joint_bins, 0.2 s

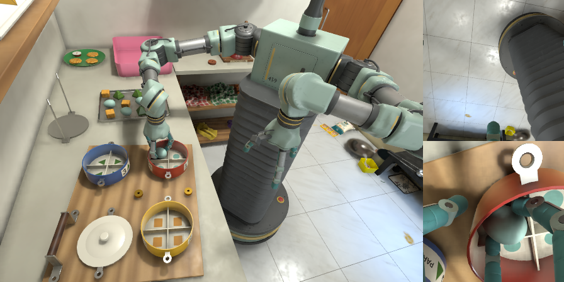R joints 72 52 -83 101 -135 104 111, 485 -297 51, 0 -1 -100, 8 100 -1, 49, tips 0 -38 146, 27 14 148, -27 14 148. L joints 101 32 -88 112 -117 114 -47, 438 114 238, 0 0 -100, 0 -100 0, 142, tips 0 82 147, 71 -41 147, -71 -41 147. Torso joints 367. Base. Camera 940 176 732, -64 -34 -69, -55 83 10

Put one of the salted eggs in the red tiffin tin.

128 128 128 128 128 128 128 97 128 128 128 133 130 128 123 130 128 128 128 128 128 128 128 128 255 128 128 128 128 128 128 128 128 128 128 128 128 128
